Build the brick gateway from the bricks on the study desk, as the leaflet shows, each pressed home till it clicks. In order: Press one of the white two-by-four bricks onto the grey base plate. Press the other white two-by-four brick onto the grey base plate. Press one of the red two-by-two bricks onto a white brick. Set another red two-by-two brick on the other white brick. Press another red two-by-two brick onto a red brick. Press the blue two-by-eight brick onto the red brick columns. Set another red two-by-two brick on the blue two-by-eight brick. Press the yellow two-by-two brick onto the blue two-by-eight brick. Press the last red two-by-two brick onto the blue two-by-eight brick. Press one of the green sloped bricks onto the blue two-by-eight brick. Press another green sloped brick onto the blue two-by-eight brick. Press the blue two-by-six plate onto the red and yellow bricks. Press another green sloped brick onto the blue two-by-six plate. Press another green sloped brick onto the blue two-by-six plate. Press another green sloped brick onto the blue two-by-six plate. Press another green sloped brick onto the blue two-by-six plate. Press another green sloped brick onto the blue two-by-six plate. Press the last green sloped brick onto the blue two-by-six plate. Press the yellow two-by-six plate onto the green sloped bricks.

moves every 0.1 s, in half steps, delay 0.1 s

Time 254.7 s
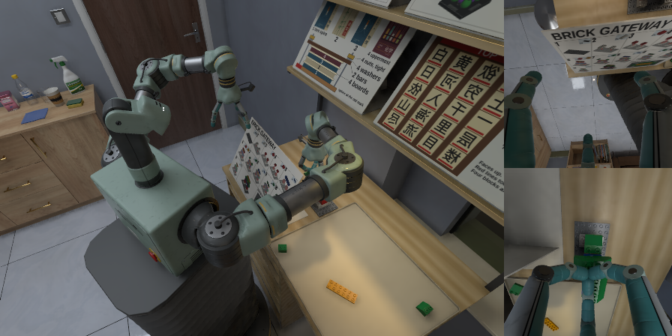C543 R544699449500600500600500498000t500493634i508504633m493504633e547629378 L466650481500600500575500434142t500582647i571459647m429459647e397601489

R499518497t500510493i488493490m512493490
R499520497t500517486i479488479m521488479
R500522496t500521481i474485471m525485472
Ri476485473
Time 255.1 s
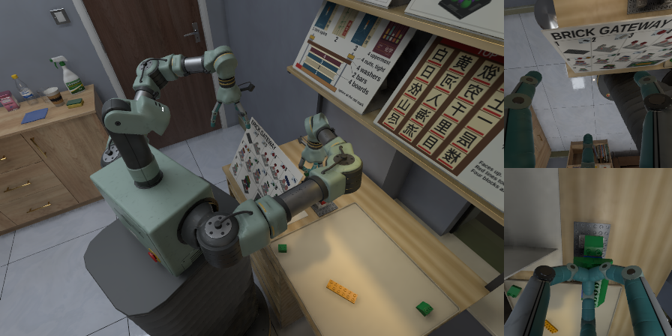C543 R543701449501600501600499498000t500495632i506504632m495504632e547631378 L466649481500600500575500434142t500582647i571459647m429459647e397601489

R500516496t500519483m524485474
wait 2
R500500496t500517485i478487477m522487477
R500486494t500506493i490493489m510493489
R508478479499508502500t500492500i504502499m496502499
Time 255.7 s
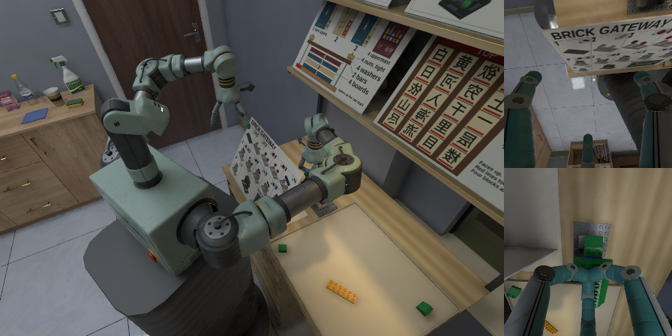C543 R543701449501600501600499498000t500495632i505504632m495504632e547631379 L466649481500600500575500434142t500582647i571459647m429459647e397601490

R520472460499518502500t500487502i510506501m490505501
R537476426500544500500t500489502
R555490397500572500500t500494501i507504502m493504502
R568506374500600500500
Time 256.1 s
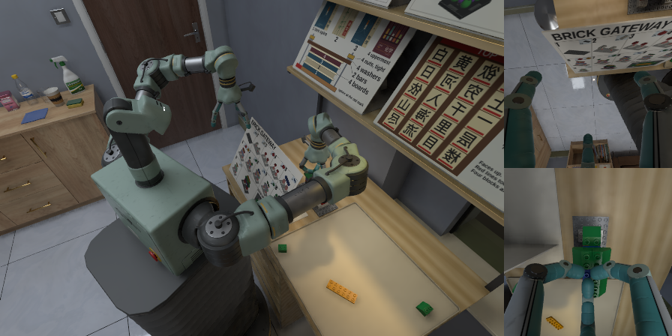C543 R546698444500600500599500489014t500484633i513508632m487507632e549629373 L466650481500600499575500434142t500582647i571459647m429459647e397601490

R574518365500620500500e542534375 Le506502500
R573522367500632500500
R569522372500636500500
R564522379500638500500
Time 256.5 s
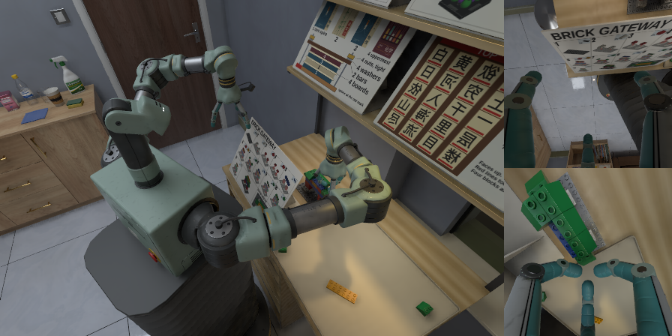C543 R558700424500600500575500434020t500482633i516509633m484509633e557632353 L466649481500600500575500434142t500582647i571459647m429459647e397601490

R559520386500638500500
R557520391500638500500
R558520394498638499500
R555520397497638501500
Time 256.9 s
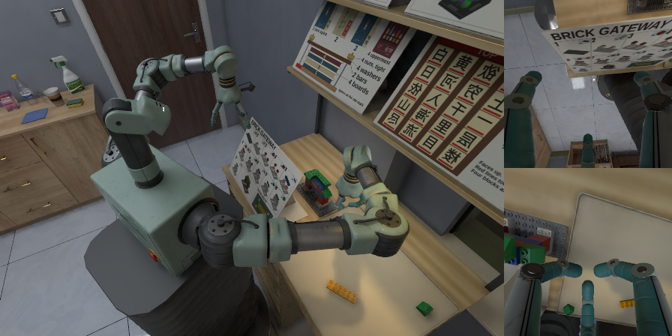C543 R568704405500600501508501400020t500482633i516509633m484509633e559637334 L466649481500600500575500434142t500582647i571459647m429459647e397601490

R555518397500638500500
R554518399500638500500
R554518399500638500500
R554518399498640499500
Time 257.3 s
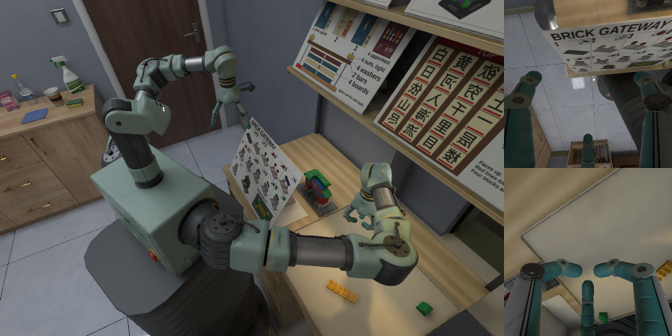C543 R578707388500600500436500423020t500482633i516509633m484509633e558641320 L466649481500600500575500434142t500582647i571459647m429459647e397601490

R554518399498640499500
R555518397498638499500
R556518395500636500500
R556518393500636500500
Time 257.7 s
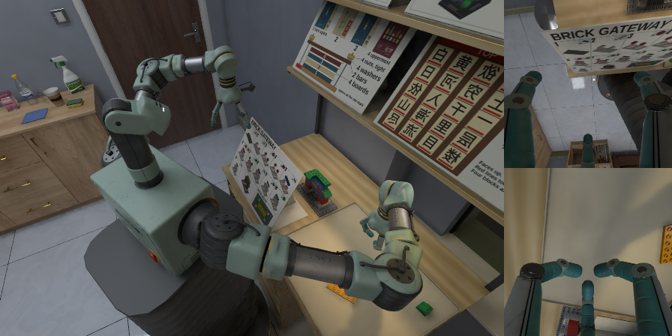C543 R587711372500600500400500491020t500482633i516509633m484509633e556643309 L466649481500600500575500434142t500582647i571459647m429459647e397601490

R560520390500638500500
R563520383498638499500
R567522378498638499500
R569522372499634497500
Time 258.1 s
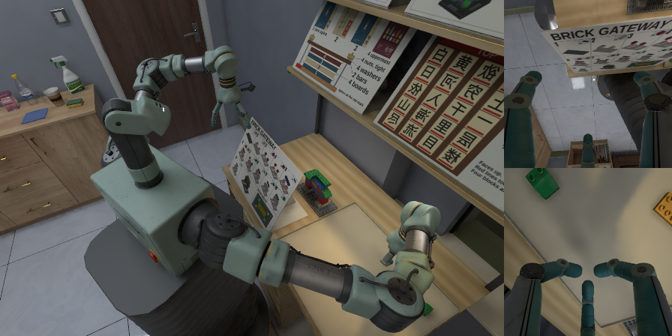C543 R597715354499600500422499563020t500482633i516509633m484509633e553644300 L466649481500600500575500434142t500582647i571459647m429459647e397601490

R570524368499624497500
R565522377499606497500
R555520392500582500500
R538526425500554500500
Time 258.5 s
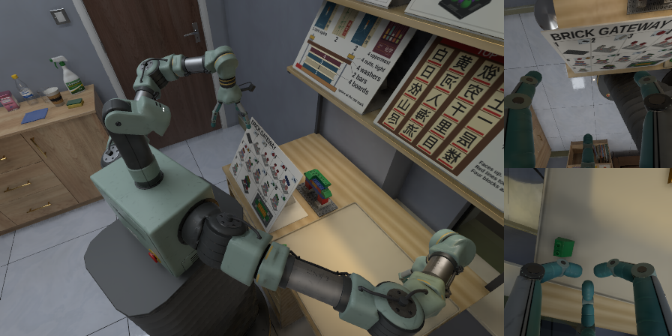C543 R609719334500600500482500598020t500482633i516509633m484509633e551645296 L466649481500600500575500434142t500582647i571459647m429459647e397601490

R523530453500530500500
R509524478
R502512490499504497500
hold
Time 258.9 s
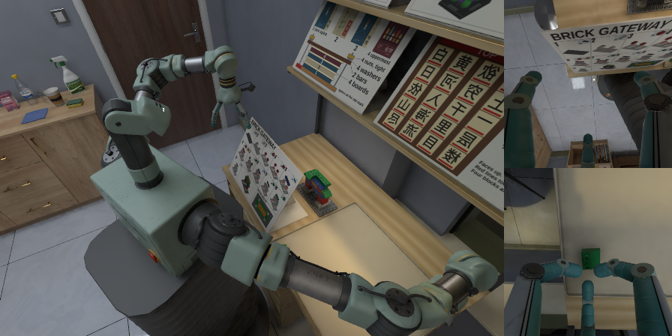C543 R614724324499600500506500600020t500482633i516509633m484509633e551647297 L466649481500600500575500434142t500582647i571459647m429459647e397601490

hold
hold
hold
hold
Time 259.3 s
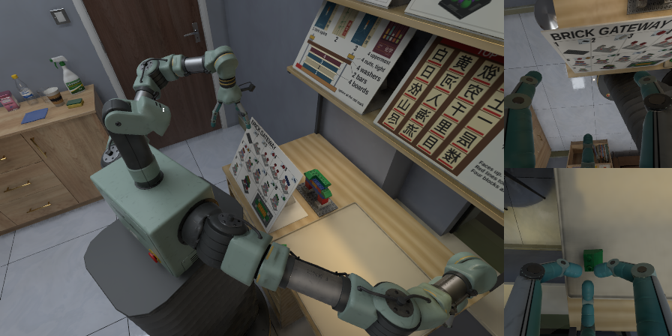C543 R615724323500600500506500600020t500482633i516509633m484509633e551647297 L466649481500600500575500434142t500582647i571459647m429459647e397601490

hold
R494496504
hold
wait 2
R496508500500502500500
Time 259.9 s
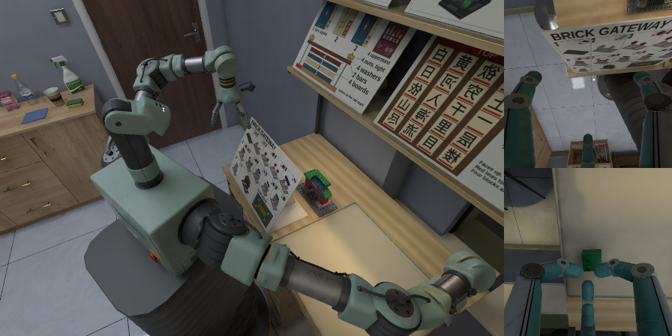C543 R614724324500600500506500600020t500482633i516509633m484509633e551647297 L466649481500600500575500434142t500582647i571459647m429459647e397601490

R496518500500504500500
R496518500
R496510500
R496502500
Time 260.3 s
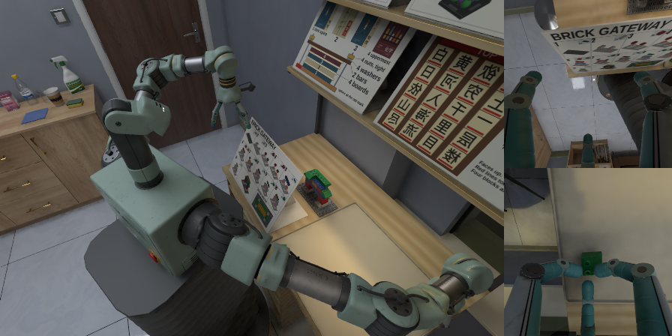C543 R614727324500600500508500600020t500482633i516509633m484509633e551649298 L466649481500600500575500434142t500582647i571459647m429459647e397601490

hold
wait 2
Rt500506500i495497500m504498500
hold
Rt500505500m504498500
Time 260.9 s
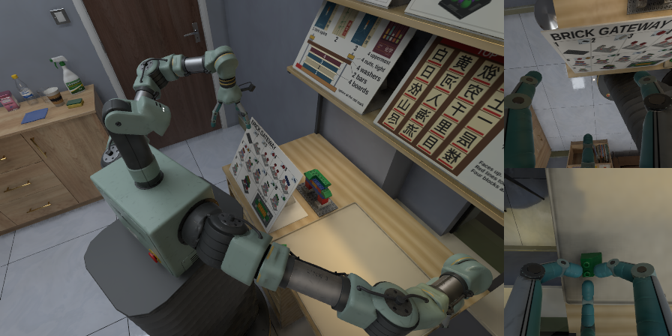C543 R614728324500600500508500600018t500483633i515509633m485508633e551649298 L466649481500600500575500434142t500582647i571459647m429459647e397601490

Rt500505500i495497500m504498500
Rt500504500i495497500m504498500
Rt500505500i495497500m504498500
Rt500500499i500500499m504497500
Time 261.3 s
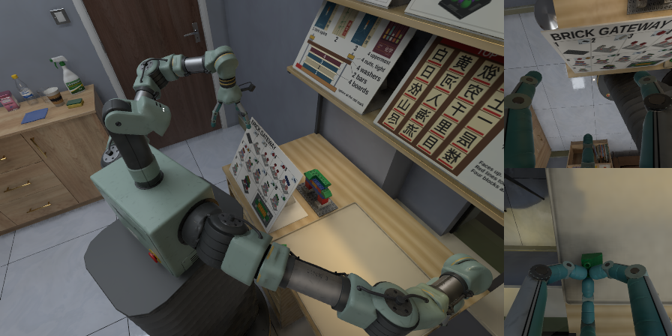C543 R614727324500600500508500600005t500490633i509505633m490506633e551649298 L466649481500600500575500434142t500582647i571459647m429459647e397601490

Rt500502498i497498497m502499498
Rt500504497i494496495m505497496
Rm504498496
hold
Rt500505497i493496495m505497495
R497488501m506496495
R497468501
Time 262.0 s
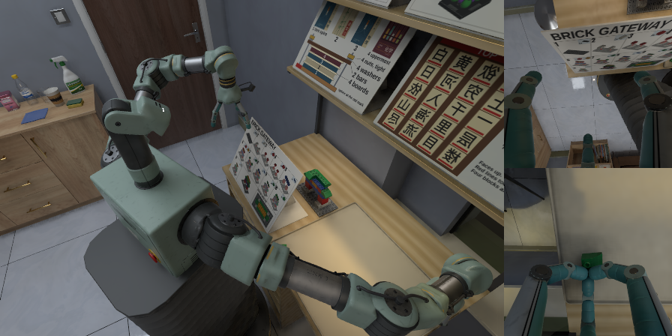C543 R614727324500600500508500600004t500491633i509505633m491505633e551649298 L466649481500600500575500434142t500582647i571459647m429459647e397601490

R492448510t500504497i494496496m505497496
R479430526500496500500t500503498i495496497m504498497
R461430558500488500500
R439438596500478500500
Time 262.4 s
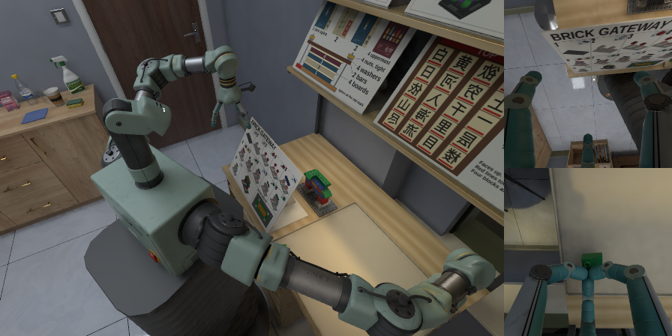C543 R613721325500600500507500600004t500491633i508505633m491505633e550646296 L466649481500600500575500434142t500582647i571459647m429459647e397601490

R424450623500466500500
R416458639500458500500
R414460645500450500500
R411460646500444500500
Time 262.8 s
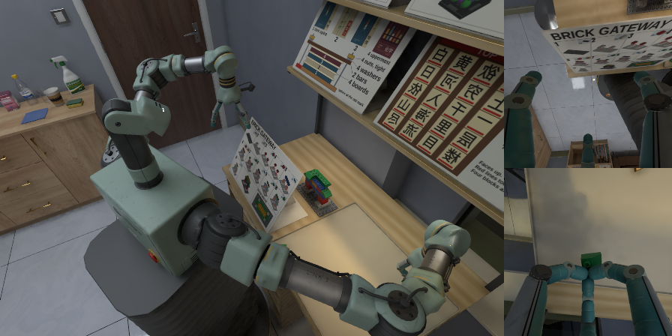C543 R603713343500600500492500600004t500491633i508505633m491505633e551643296 L466649481500600500575500434142t500582647i571459647m429459647e397601490

R412458644500440500500
R412458644500438500500
R411458646500436500500
R411458646500434500500
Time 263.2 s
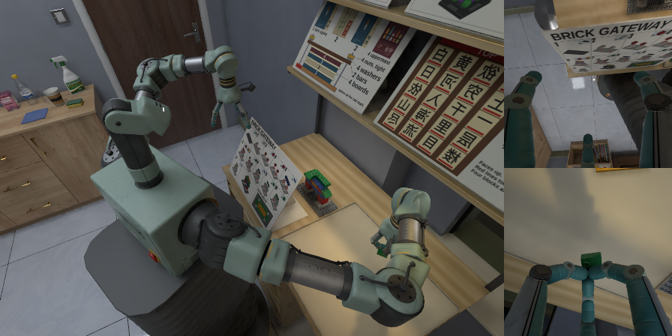C543 R589707366501600500460501592004t500491633i509505633m491505633e554644305 L466650481500600500575500434142t500582647i571459647m429459647e397601490

R411458646500432500500e524488616
R412458644499434502500
R412458644499434502500
R412460644500436500500
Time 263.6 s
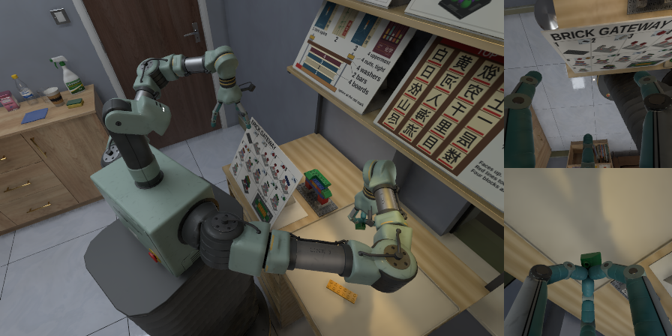C543 R575700390501600500429501571004t500491633i509505633m491505633e558643322 L466649481500600500575500434142t500582647i571459647m429459647e397601490

R411462646500438500500
R411464646500442500500
R412470644500448500500
R415478643502454501500
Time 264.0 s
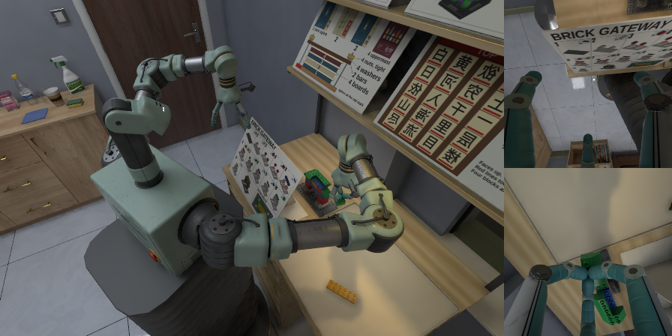C543 R562695414500600499409501542004t500491633i509505633m491505633e558640344 L466649481500600500575500434142t500582647i571459647m429459647e397601490

R420492630502462501500
R431504613502472501500
R447518580500482500500
R469532548
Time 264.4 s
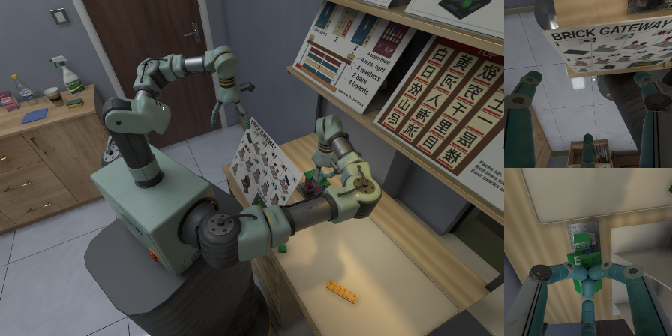C543 R549693436500600499402500520004t500491633i509505633m491505633e553638365 L466650481500600500575500434142t500582647i571459647m429459647e397601490

R486534520
R494526504
R499512497503500499500
hold
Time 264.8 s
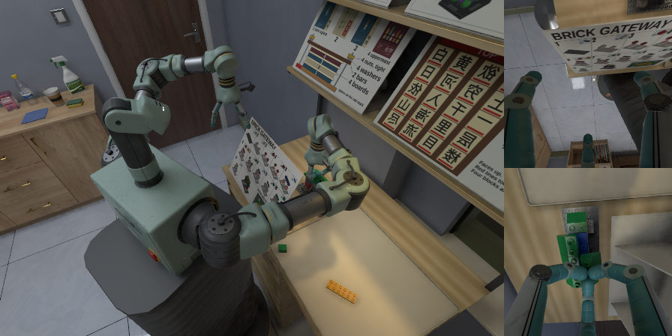C543 R545698442500600499401500516004t500491633i509505633m491505633e550641372 L466650481500600500575500434142t500582647i571459647m429459647e397601490

hold
hold
hold
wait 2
R501498496
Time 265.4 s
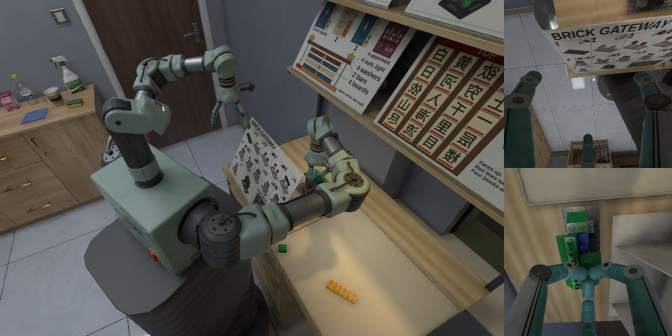C543 R545699442501600500401501516004t500491633i509505633m491505633e550641371 L466650481500600500575500434142t500582647i571459647m429459647e397601490

hold
hold
hold
R503500503490508503500
R505502508481516504500
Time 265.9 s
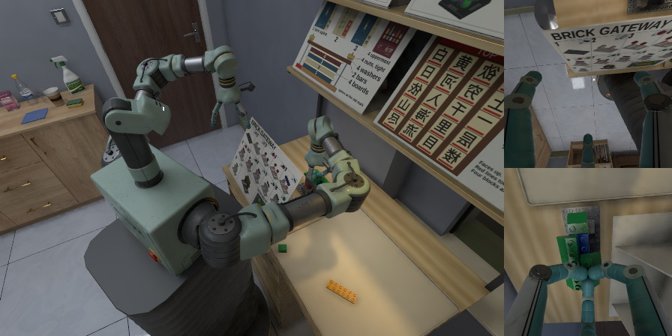C543 R545699442501600500401501516004t500491633i509505633m491505633e550641371 L466650481500600500575500434142t500582647i571459647m429459647e397601490

R505502510483516504500
R500502504489510502500i494497495m503497497
hold
R500502496
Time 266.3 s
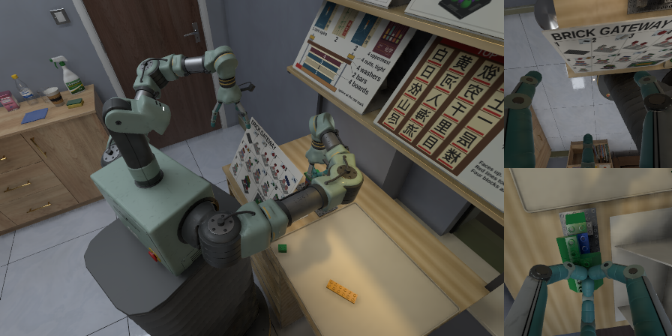C543 R546700443498600491403500524004t500491633i508505633m491505632e547640377 L466650481500600500575500434142t500582647i571459647m429459647e397601490

R500502496
R499504497
hold
Rt500504498m505496497
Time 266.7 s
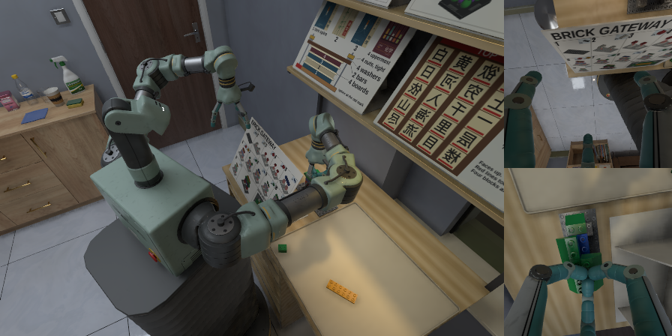C543 R546700443498600491403501524004t500490633i508505633m491505632e547640377 L466649481500600500575500434142t500582647i571459647m429459647e397601490

Rt500505497i493496495m505496496
Rm506496496
hold
hold
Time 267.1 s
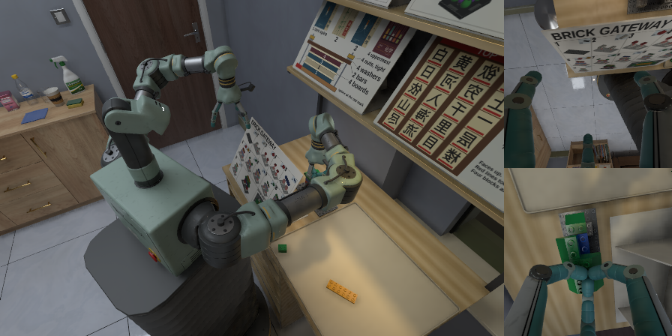C543 R546700443498600491403501524004t500491633i508505633m491505632e547640377 L466650481500600500575500434142t500582647i571459647m429459647e397601490

R500502496
R500504496
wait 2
R500502496t500502498i496498497m503498498
R499498497t500500501i499500500m501500500
Rt500498500i501501500m499501500
R499496497t500497500i503502500m497502500
R500490496t500495500i504502500m496502500
R497482497i504502500
hold
R497488497
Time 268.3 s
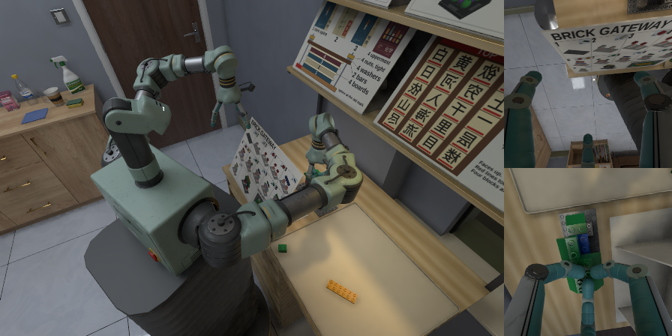C543 R546699443498600491403501524012t500486633i512507633m488507632e547639377 L466650481500600500575500434142t500582647i571459647m429459647e397601490

R499494497
hold
hold
R502498490511500498500t500505500i496498500m503498501
R504498484519500496500t500506500i495497500m504498501
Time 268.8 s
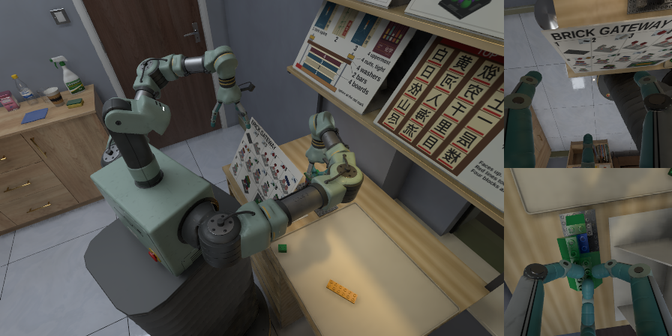C543 R546698443498600491403501524014t500485633i513507633m487507632e547639377 L466650481500600500575500434142t500582647i571459647m429459647e397601490

R505498482519500496500m504498500
Rt500505500i495497500m505497500
R498502495t500505500i495497500m505497500
R499508497m505497500
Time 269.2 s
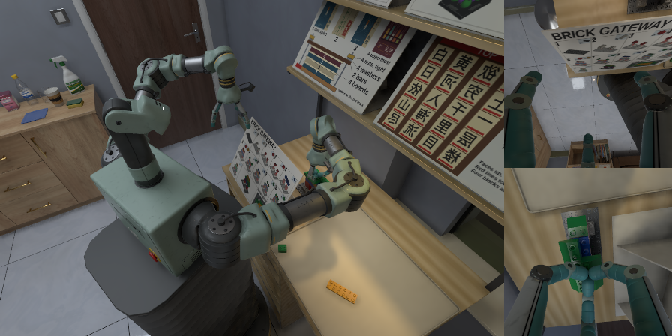C543 R547698441500600499403500524003t500492633i508505633m491505633e550641371 L466649481500600500575500434142t500582647i571459647m429459647e397601490

R498514499t500503498i496497497m504498497
R499518497t500511492i486492488m513493489
R499522497t500518485i478487478m521488478
R499522497t500522480i473484469m526485470
